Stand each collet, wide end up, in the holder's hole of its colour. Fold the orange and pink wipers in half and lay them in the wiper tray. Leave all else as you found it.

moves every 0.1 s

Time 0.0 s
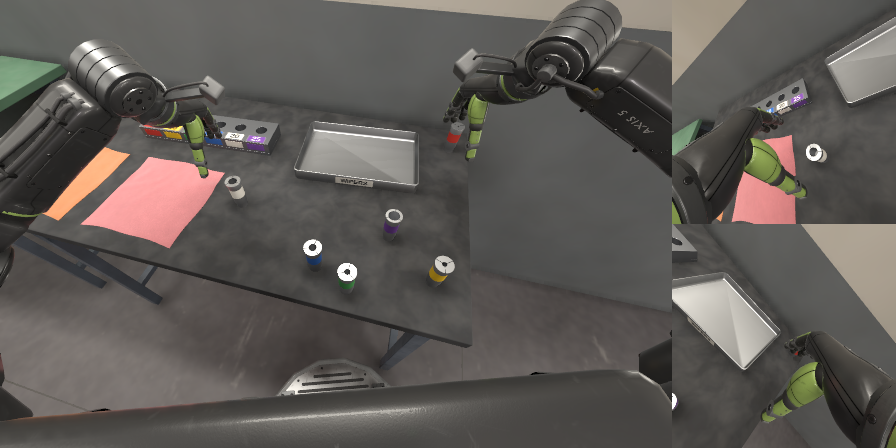C556 R561583359500600499492501600096t515488623i521606624m504606625r487607622l472604602e620556288 L438591356500600500507500400096t515512623i521394624m504394625r487393622l472396602e389570281 E496555

R500499499 L500499499
E509498
E529493
E549488
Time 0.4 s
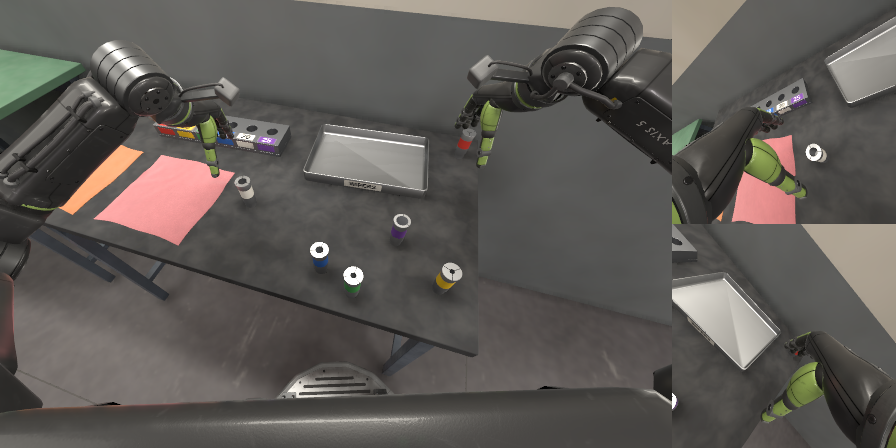C555 R570583355500600499499501600096t515488623i521606624m504606625r487607622l472604602e623556279 L446591360500600500501500400096t515512623i521394624m504394625r487393622l472396602e392571289 E500554

E554487
E540491
hold
hold
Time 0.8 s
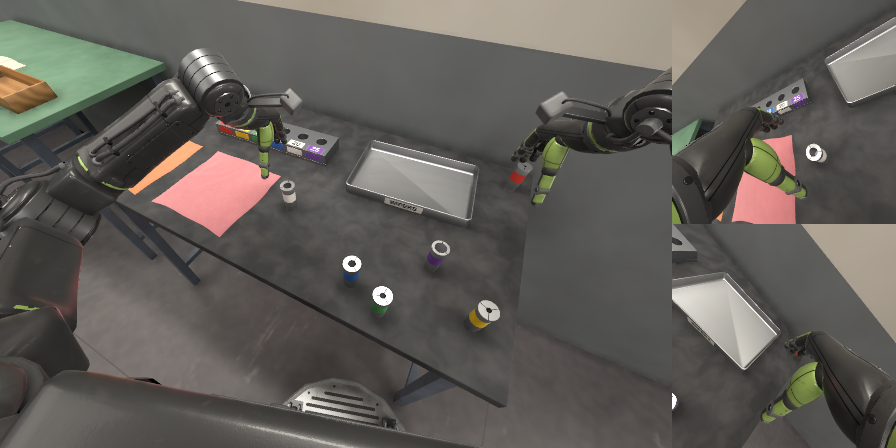C552 R589584342499600499515501599096t515488623i521606624m504606625r487607622l472604602e630557258 L468592367500600500484500401096t515512623i521394624m504394625r487393622l472396602e403571305 E509552

hold
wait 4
Lr500502500
Li501500500m501500500r500520501l501508504
Li502500500m502500500r501552487l503537506
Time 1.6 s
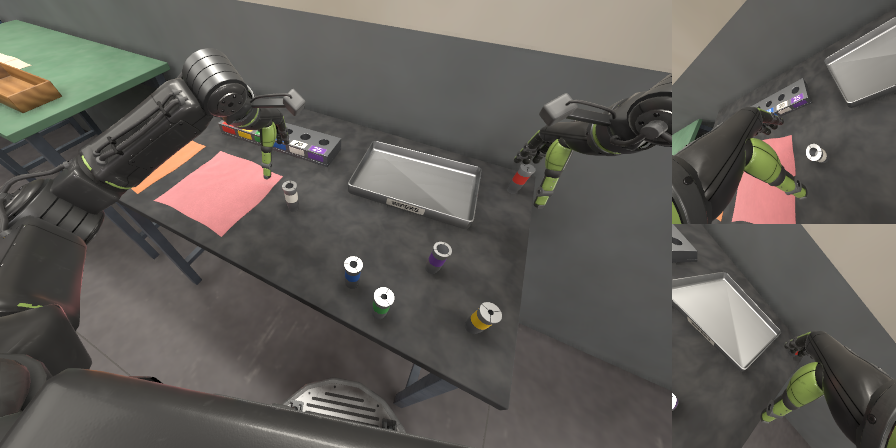C552 R590584341499600499516501599096t515488623i521606624m504606625r487607622l472604602e630557258 L469592367500600500484500401096t515512623i522395624m504394625r487405623l472400605e404571306 E510552

Lr502563458l507561486
Li502500500r502543447l507555457
Lr502515460l504527453
Lr501502486l501504471
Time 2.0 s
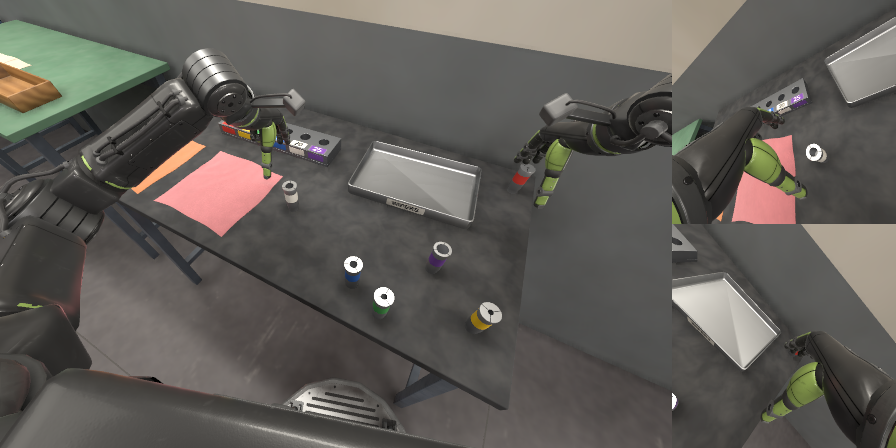C552 R590584341499600499516501599096t515488623i521606624m504606625r487607622l472604602e630557258 L469592367500600500484500401096t515512623i524395624m506394625r490460570l479462565e404571306 E510552

Lr500500498l500499493
R500499498 L500499498500501500500t500499500i500502501r500500497l500500497
R503503493500501500500 L505501491500505500500t500495501i500504501m500503500l500500497
R506508486501503500500 L512503482500510500500t500496501i500503501m500504500l500500498
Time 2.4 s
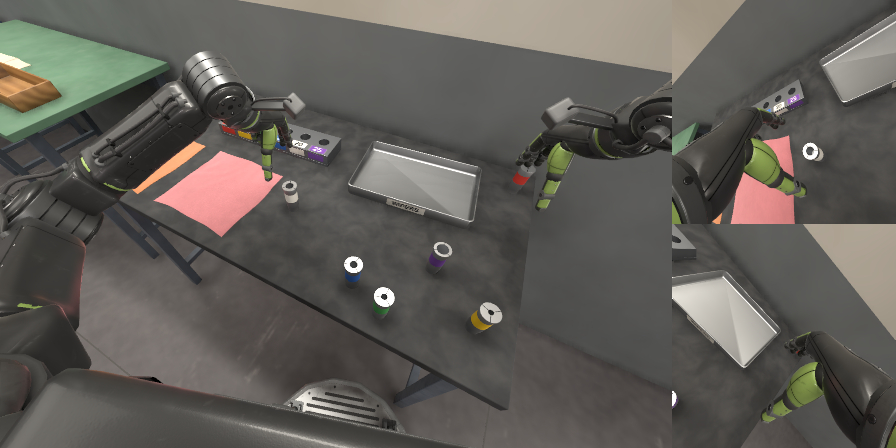C552 R591585339499600499517501599096t515488623i521606624m504606625r487607622l472604602e630557256 L471593365500600499478499402096t515509624i524398625m506395625r490460567l479461559e403572305 E510552

R510513479501504500500 L517504475500514500500
R512515476501505500500 L521505471500517500500t500498501i500502500m500504500
R511513479500504499500 L523506469500519500500t500493501m500502500r500500499
R507509485500503499500 L523506469500519500500t500496500i500504500m500504500
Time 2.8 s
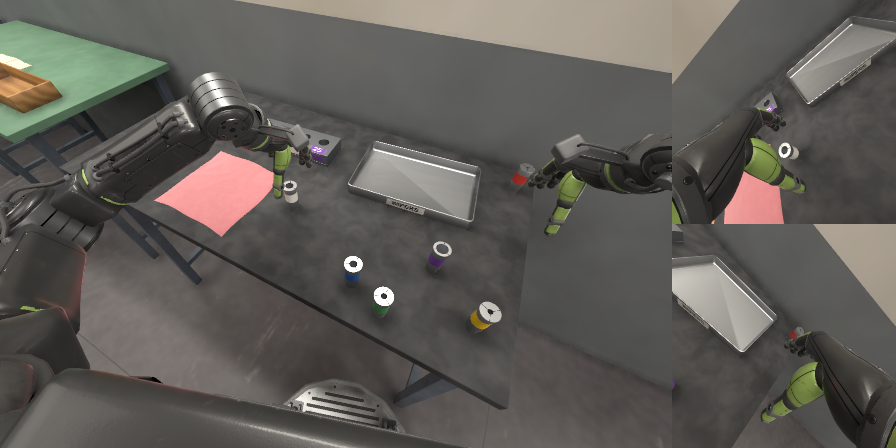C552 R595591331500600500523500597096t515488623i521606624m504606625r487607622l472604602e634558246 L480595353500600500454500411089t515504625i524400626m506399625r490460566l479461559e402574304 E510552

R503505492 L522506470500519500500t500489501i500504501m500505500l500500499
L522506470500519499500t500499499i500504500l500499500
L522507469500519499500t500498500i500504500m501505500
L522507469500519500500t500498499i500502499m501505500l500500501
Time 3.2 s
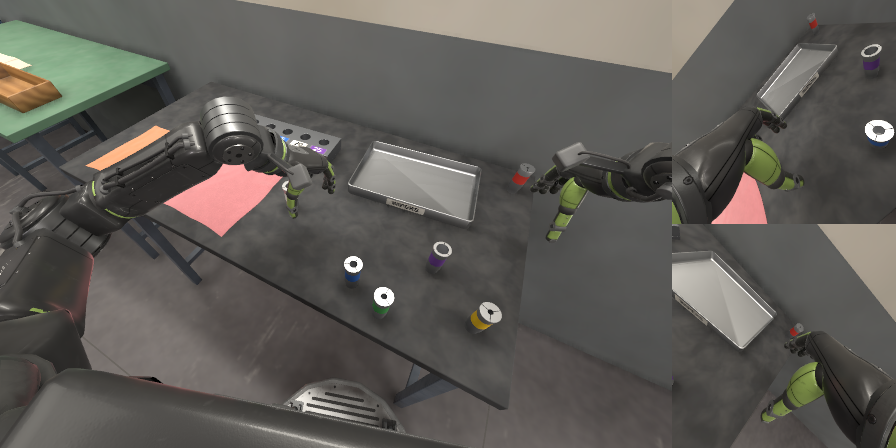C552 R596592330500600500524500597096t515488623i521606624m504606625r487607622l472604602e634558244 L491599339500600500430500429080t515500625i524406626m506405625r490460566l478460559e404577304 E510552

L522506469500519500500i500503500m500505500
L523506469499518500500t500496500i500504500m500505500
L522506469499518500500i500505500
L522506469500519500500t500496500m500504500
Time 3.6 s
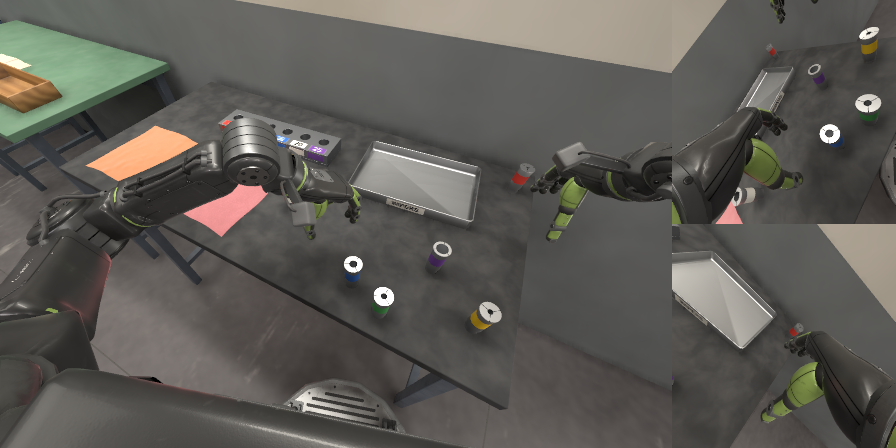C552 R596592330500600500524500597096t515488623i521606624m504606625r487607622l472604602e634558244 L501602326500600500413500451070t515496625i524410626m506411625r490460566l478461560e408580306 E510552

L522506469500519500500i500504500
L521506470500518499500t500492500m500504500l501500499
L518504475500515499500t500499500m500501500l501500500
L513503481500511500500
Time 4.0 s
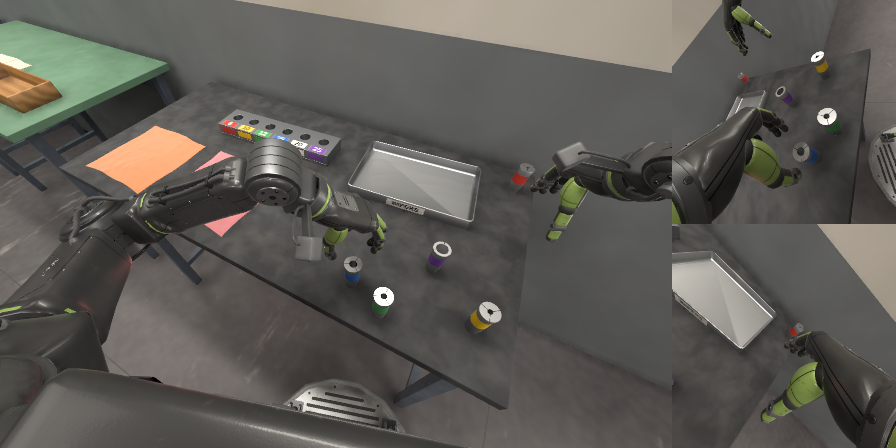C552 R596592330500600500524500597096t515488623i521606624m504606625r487607622l472604602e634558244 L510604314500600500403500475062t515491624i524413626m506414625r490460566l479461560e415583308 E510552

L506501490500506500500
L501500496
L499499499
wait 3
R499498498
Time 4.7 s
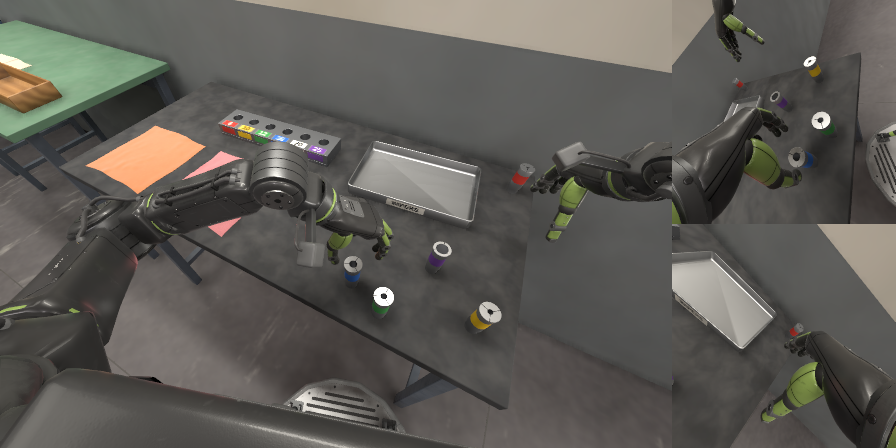C552 R596592330500600500524500597096t515488623i521606624m504606625r487607622l472604602e634558244 L511604313500600500402500478064t515492624i524413626m506414625r490460566l479461560e417584309 E510552

L498498499
hold
R498498499
hold
hold
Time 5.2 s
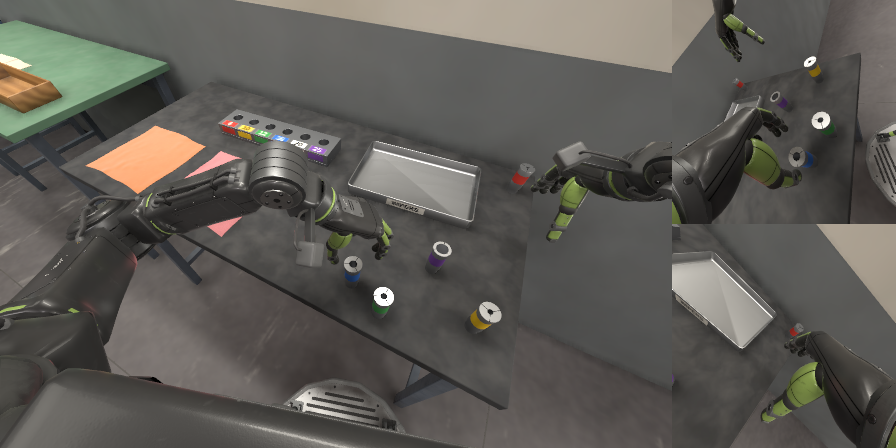C552 R596592329500600500524500597096t515488623i521606624m504606625r487607622l472604602e634557244 L511604312500600500402500478064t515492624i524413626m506414625r490460566l479461560e417584309 E510552

L497507500
L496516502
L497521502
L498522500t500495500i500504500m500505500
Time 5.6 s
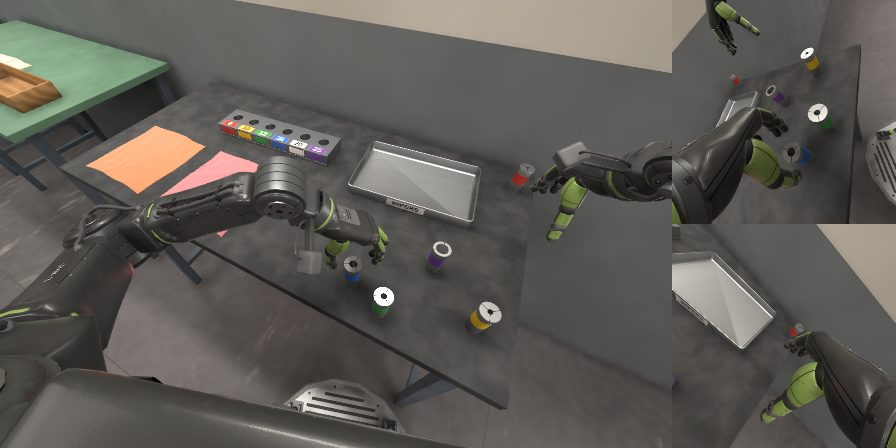C552 R596592329500600500524500597096t515488623i521606624m504606625r487607622l472604602e634557244 L510612313500600500402500478064t515492624i524414626m506414625r490460566l479461560e415586307 E510552

L499521500
L499517500t500490500i500509500m500510500
L499510499t500489500i500511500m500512500
L498504499t500489500i500512500m500512500
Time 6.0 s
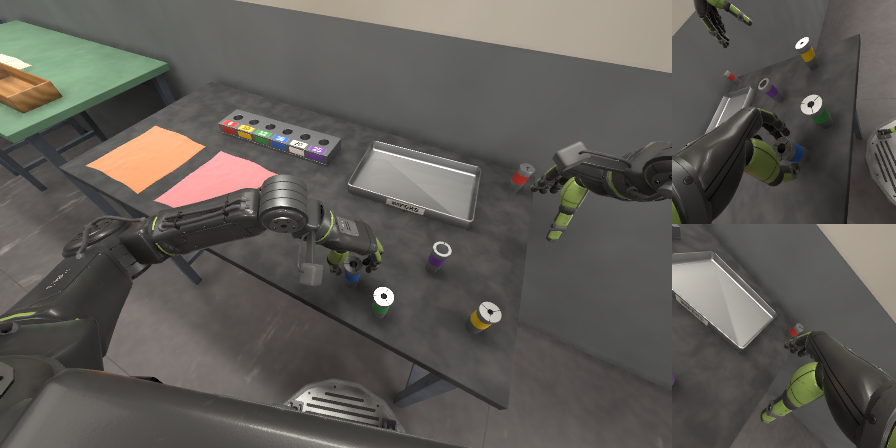C552 R596592329500600500524500597096t515488623i521606624m504606625r487607622l472604602e634557244 L510618313500600500402500478041t515482624i524424626m506426625r490460566l479461560e414590304 E510552

L499501499t500490500i500513500m500512500
Lt500490500i500512500m500507500
L499499499t500491500i500506500m500505500
Lt500496499i500504499m500504499
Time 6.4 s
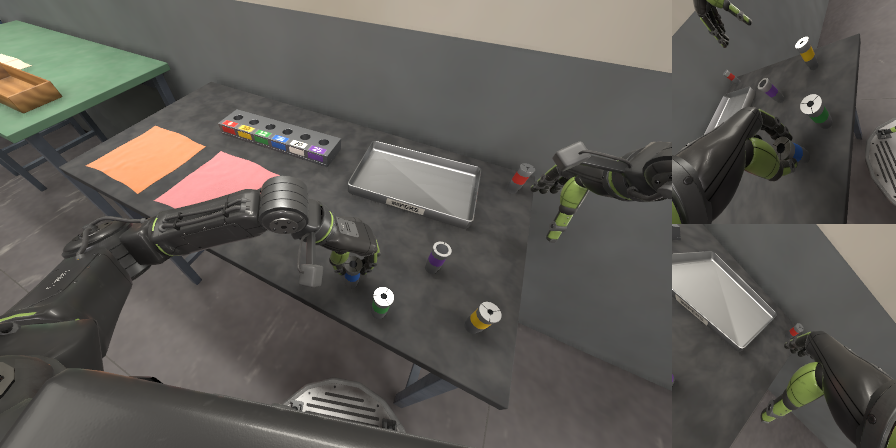C552 R596592330500600500524500597096t515488623i521606624m504606625r487607622l472604602e634557244 L510618313500600500402500478026t515474625i524434626m506433626r490460566l479461560e413590304 E510552

L499497499t502481494i498510497m499511496r500499498l500500498
L499485499t503469487i497517493m499517492r500500497l500500497
L499470499t503468487e503484511
L499457499t503467487i498519493m500518492r500500497l501500497e505477516
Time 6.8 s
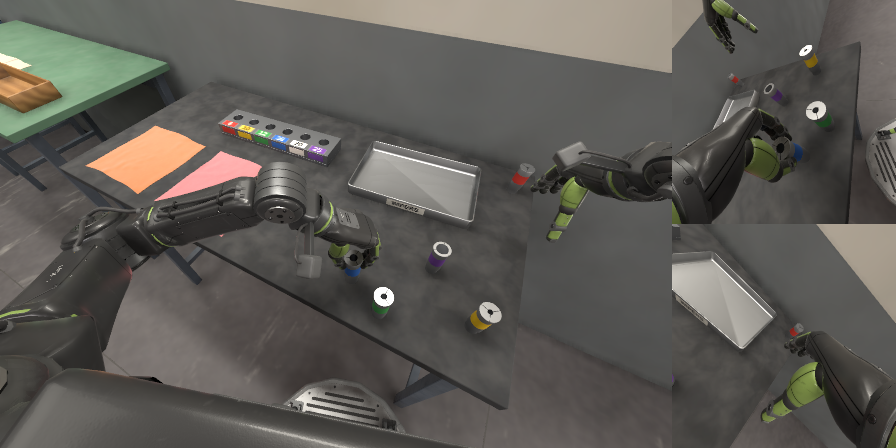C552 R596592329500600500524500597096t515488623i521606624m504606625r487607622l472604602e634557244 L510610313500600500402500478023t516473624i523435625m506435625r490460563l479461557e414587306 E510552

L498450500t503465485i498520493m500519492r500500497
L489456503500497500500l501499498
L479467508500492500500t503467486i497518494m499518492r500500497l500500498
L466482514500487500500t503470489i496516495m498517493l500500498
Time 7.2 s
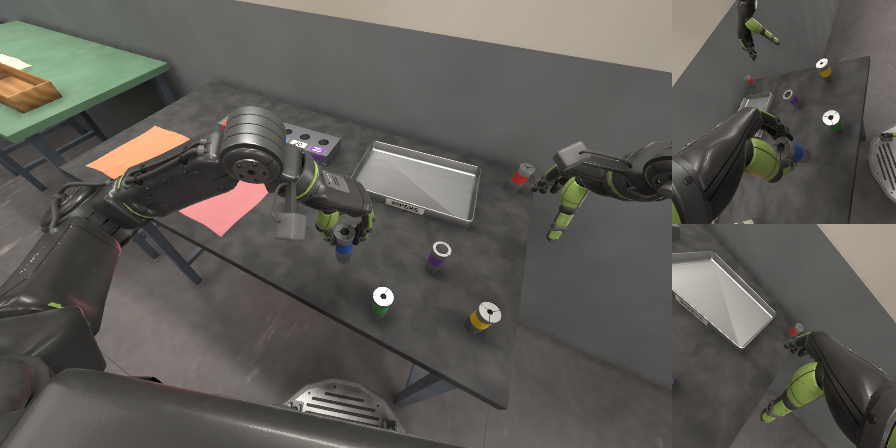C552 R596592329500600500524500597096t515488623i521606624m504606625r487607622l472604602e634557244 L504593316500600500405500470023t515473624i525436625m508435626r490460560l479460554e412577310 E510552

L457493518500484500500t503473490i497515495m498516493r500499497l500500498
L453498519500482500500t503475492i497513496m498514495l500499498
L453498519500482500500t503477493i498513496
L454498520500482500500t502478493i497512496m500513495r499499499l500499499
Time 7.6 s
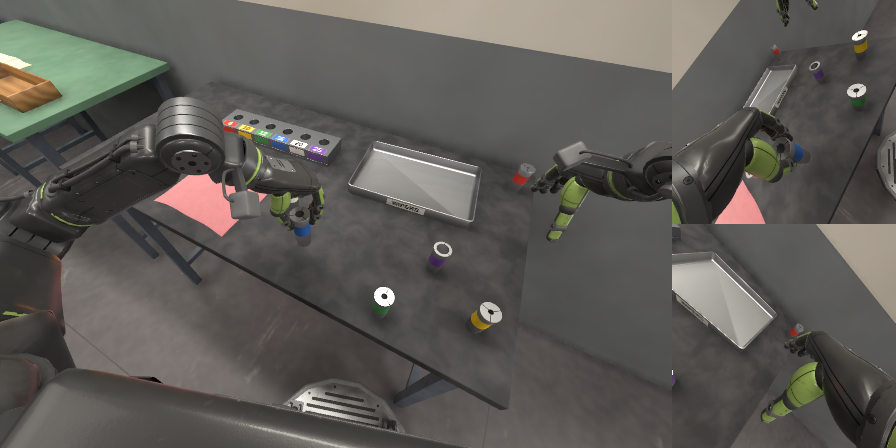C552 R596592329500600500524500597096t515488623i521606624m504606625r487607622l472604602e634557244 L484593325500600500416500445023t515474624i524436626m505435626r491459557l479460552e396573299 E510552

L455498520500482500500t502479493m500511495l500499499
L455498520500482500500t502479494i498511497m500510496r499499499
L454497520500482500500t502480494r500499499l500499499
L454497519500482500500t502477492m500512495r500498499
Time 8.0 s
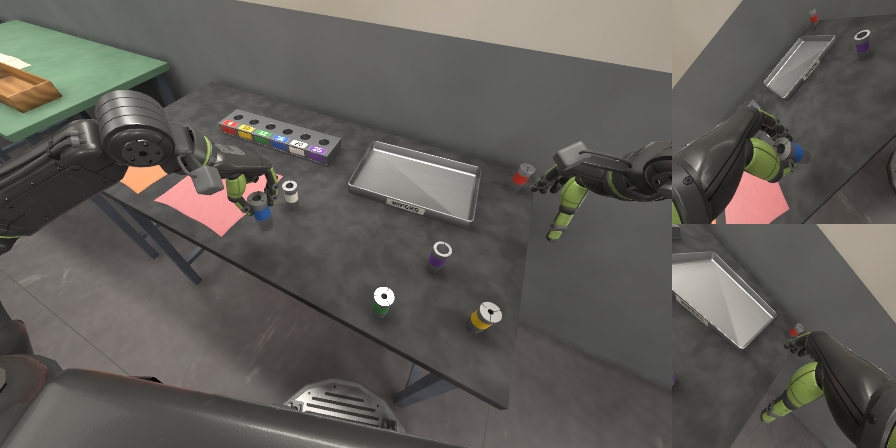C552 R596592329500600500524500597096t515488623i521606624m504606625r487607622l472604602e634557244 L463593334501600500435500424023t516474624i524436626m506435626r490458556l478458551e383567285 E510552

L455498519500482500500
L455498519500482501500
L454498520500482501500t502474492i498513496m500513495
L455498520500482500500t502473491i498514495m499514494
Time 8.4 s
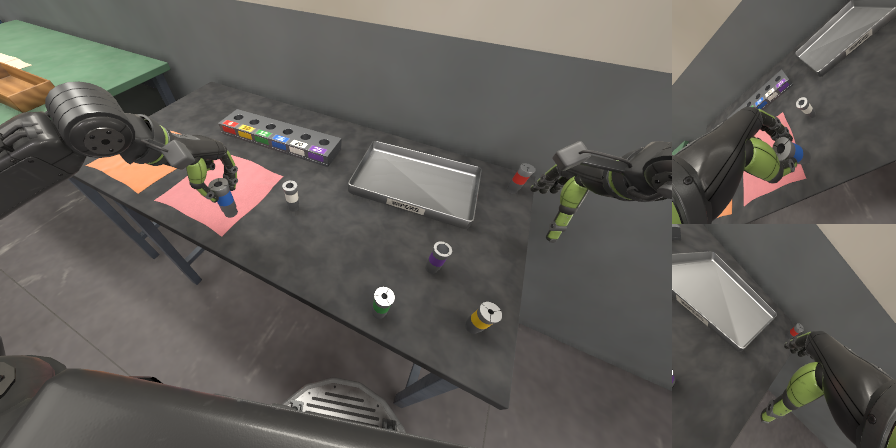C552 R596592330500600500524500597096t515488623i521606624m504606625r487607622l472604602e634557244 L443593343500600499458500409023t516474624i524436626m506435626r490457556l478458551e376561274 E510552

L455497520501482500500t502472491
L455497519501482500500t502474491m499513494
L455497519500482500500t502475492i497512496
L455497519500482501500
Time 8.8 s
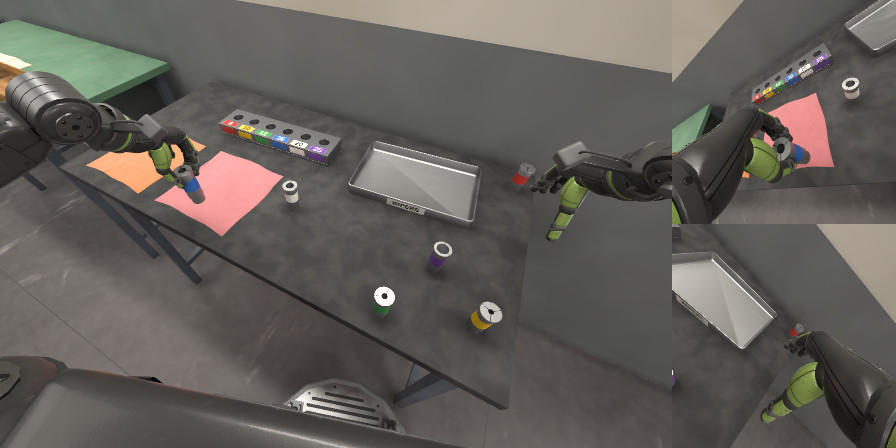C552 R596592330500600500524500597096t515488623i521606624m504606625r487607622l472604602e635557244 L423592353501600500485500401023t515474624i524436626m505436625r490457556l478458551e374556268 E510552

L455498519500481501500t502476493i498512496m500512495
L455498519500481500500
L455497519500482500500
L456497519501482501500
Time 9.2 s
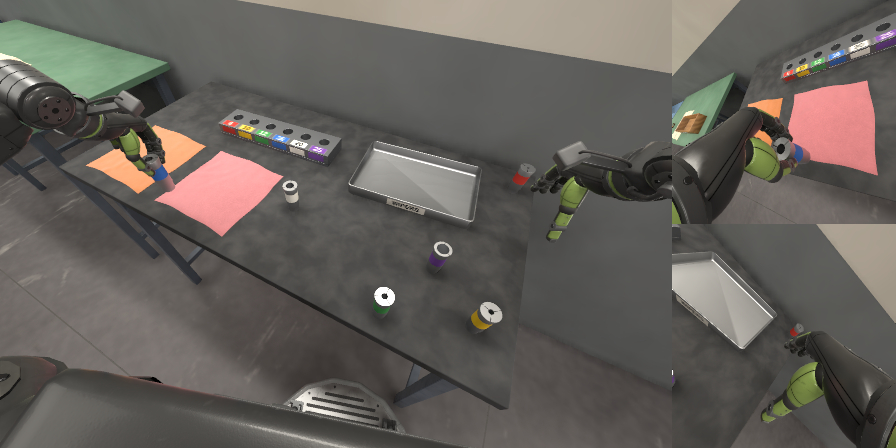C552 R596592330500600500524500597096t515488623i521606624m504606625r487607622l472604602e635557244 L402592361501600499513499401023t515474624i524436626m506436625r490457556l478458551e374556268 E510552

L456497520501482501500
L456497519500482500500t502477493i498511496m500511495e505505513
L456497519500482500500
L456497519500482501500t501478493
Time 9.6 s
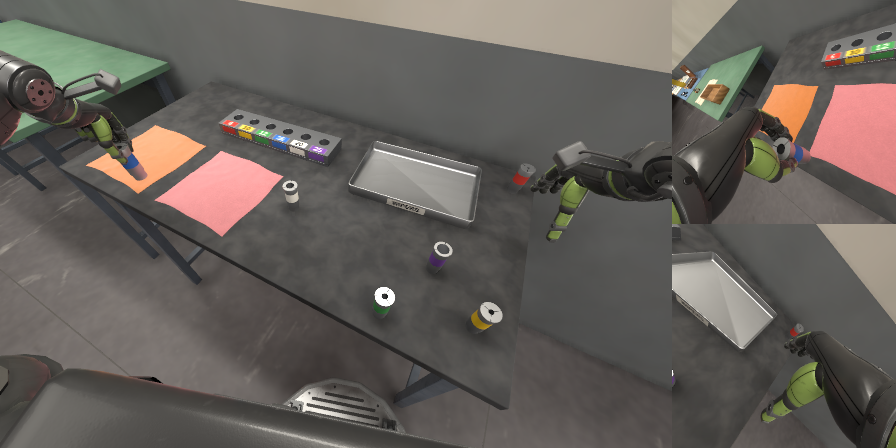C552 R596592330501600500524500597096t515488623i521606624m504606625r487607622l472604602e635557244 L382592370501600499540499408023t515474624i524436625m506436625r490457556l478458551e376559273 E510552

L457497520500482501500t502476493
L457496520501482501500
L458497519501483501500t502474492i498513496m500512495
L465497515500486501500
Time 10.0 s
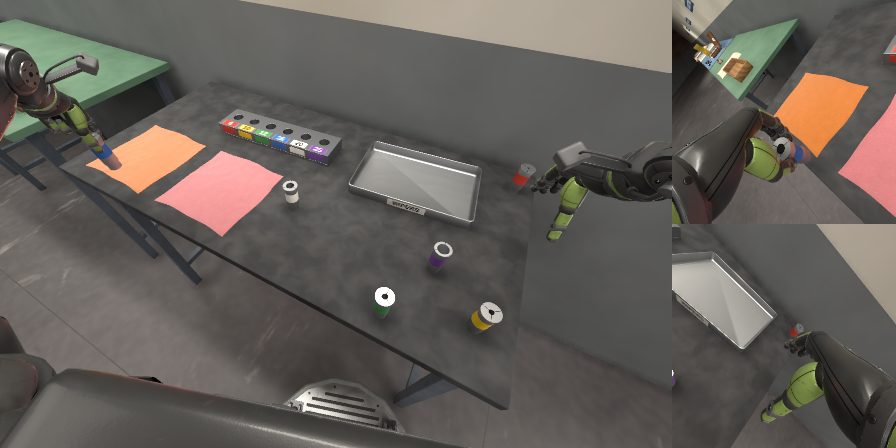C552 R596592329501600500524500597096t515488623i521606624m504606625r487607622l472604602e635557243 L363592379501600499563499422023t515474624i525436625m506436625r490457556l478458551e382562284 E510552

L475497511500489501500
L488496506501494501500t502476492
L498496501
hold
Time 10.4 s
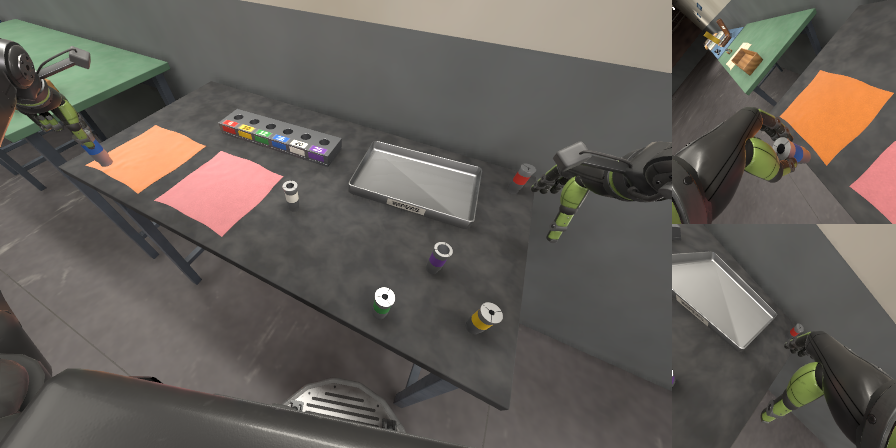C552 R596592329501600500524500597096t515488623i521606624m504606625r487607622l472604602e635557243 L358592381501600500569499427023t515474624i525437625m506436625r490457556l478458551e385562289 E510552

hold
Lt502477493i497512496
hold
L502497499
L503496499
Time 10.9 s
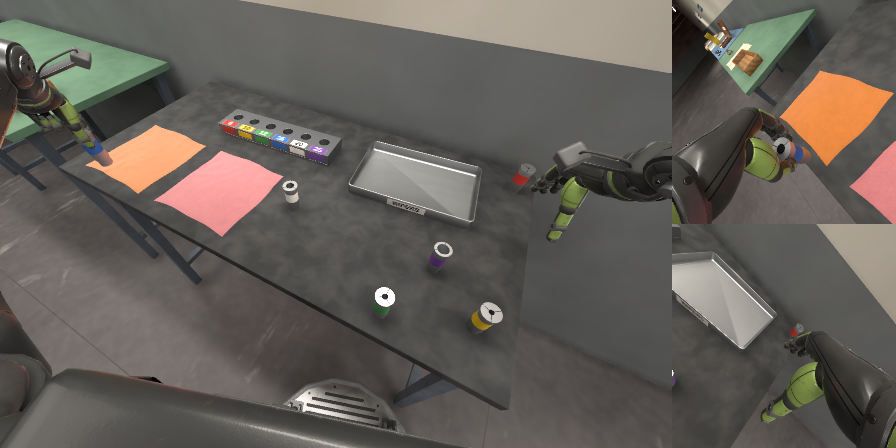C552 R596592329501600500524500597096t515488623i521606624m504606625r487607622l472604602e635557243 L358592381500600500569500427023t515474624i524436626m506436625r490457556l478458551e385562289 E510552

hold
hold
hold
B500501498
B498504491
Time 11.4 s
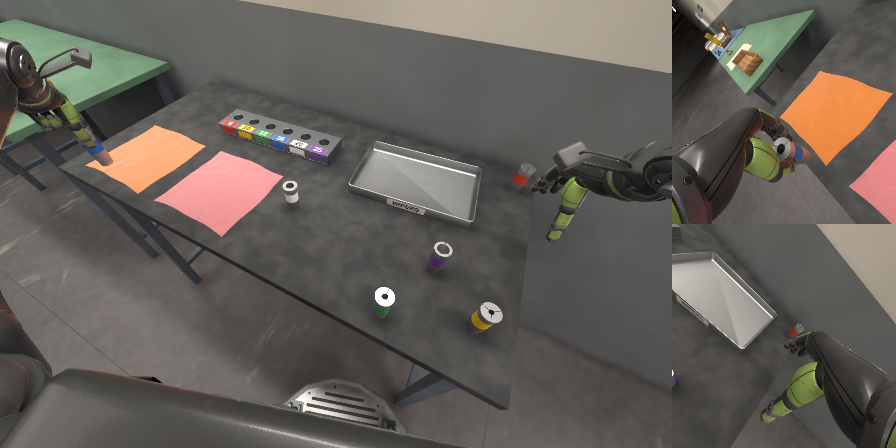C552 R596592329501600500524500597096t515488623i521606624m504606625r487607622l472604602e635557243 L358592381500600500569500427023t515474624i524436626m506436625r490457556l478458551e385562290 E510552

B495509481
B492514470
B490518460
B489523451
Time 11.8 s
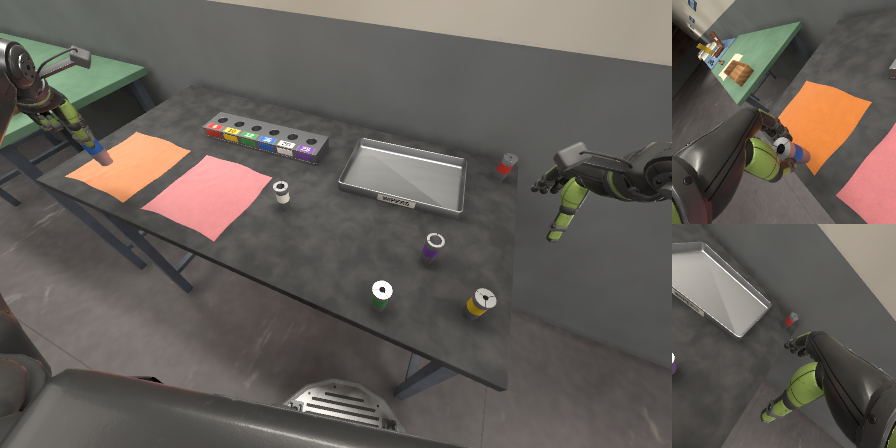C552 R596592329500600500524500597096t515488623i521606624m504606625r487607622l472604602e634557243 L358591381500600500569500427023t515474624i524436626m506436625r490457556l478458551e384562289 E510552

B487527443
B486530436
B485532430
L500498499 B484534426
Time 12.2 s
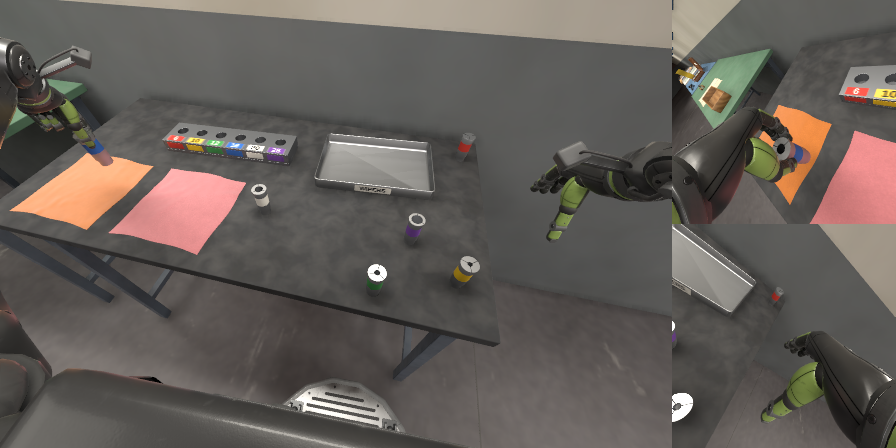C552 R596592329500600500524500597096t515488623i521606624m504606625r487607622l472604602e635557243 L358591381500600500568500427023t515474624i524436626m506436625r490457556l478458551e385562290 E510552

B483535424
B483536423
B483536423
B484535425
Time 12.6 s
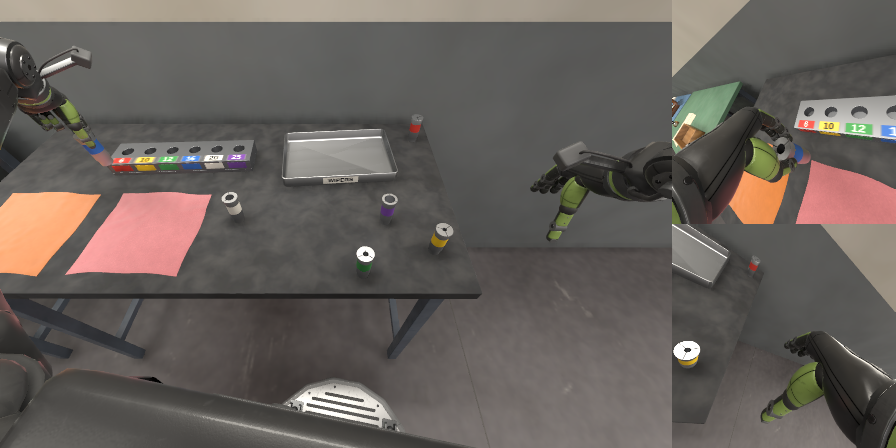C552 R596592330500600500524500597096t515488623i521606624m504606625r487607622l472604602e635557244 L358591382500600500568500427023t515474624i524436625m506436625r490457556l478458551e385562290 E510552

B485533429
B485530434
B486527440
B488524448
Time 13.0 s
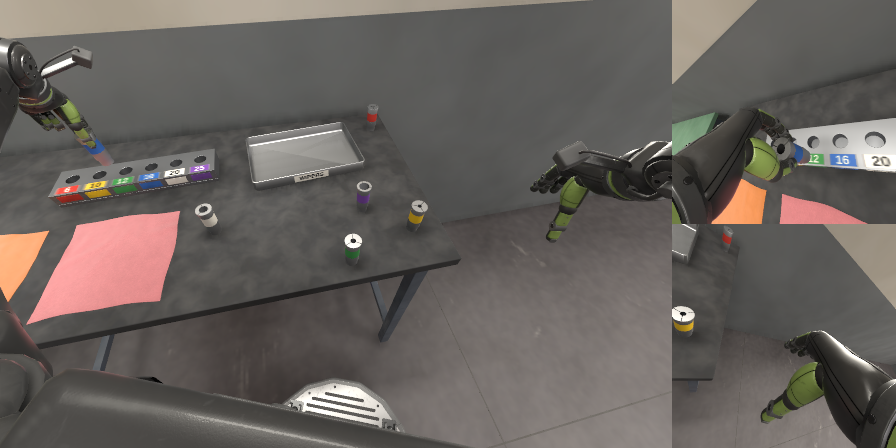C552 R596592330501600500524500597096t515488623i521606624m504606625r487607622l472604602e635557244 L358592382501600500568500427023t515474624i524436626m506436625r490457556l478458551e386562290 E510552

B490520457
B492515466
B495511476
B497506487
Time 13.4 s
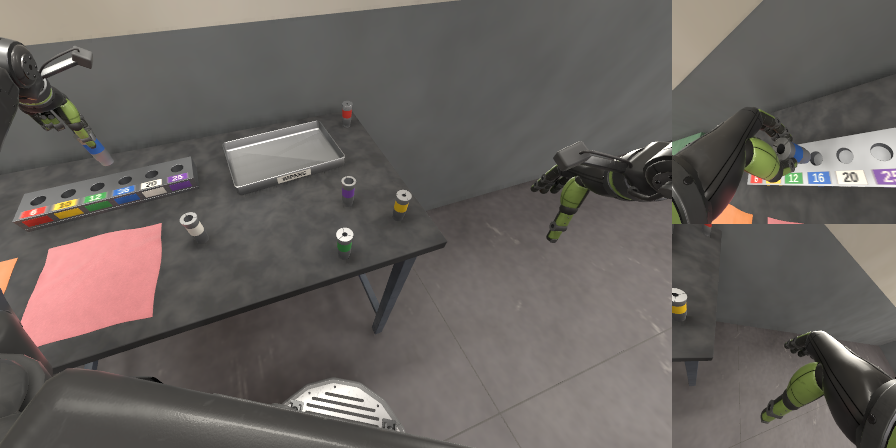C552 R596592330501600500524500597096t515488623i521606624m504606625r487607622l472604602e635557244 L358592382500600500569500427023t515474624i524436626m506436625r490457556l478458551e386562290 E510552

hold
hold
hold
hold
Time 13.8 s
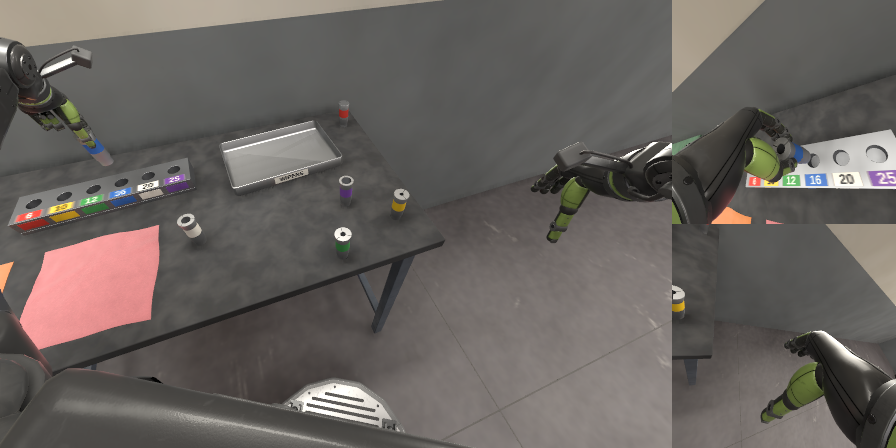C552 R596592329500600500524500597096t515488623i521606624m504606625r487607622l472604602e635557243 L358591381500600500568500427023t515474624i524436625m506436625r490457556l478458551e385562290 E510552

hold
hold
hold
hold
